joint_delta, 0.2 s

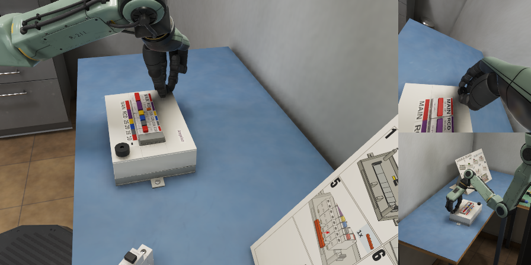R joints 70 11 102 38 -104 -71, 348 -369 80, 1 -1 -100, 97 23 0, 13, tips 15 40 148, 30 74 150, 6 71 149, -14 52 67. Torso joints 741. Base. Camera -196 -732 451, 71 35 -61, 46 -89 3

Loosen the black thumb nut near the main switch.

R501519473512464449487t509536484i497477490m500483491r500499500 B500500500
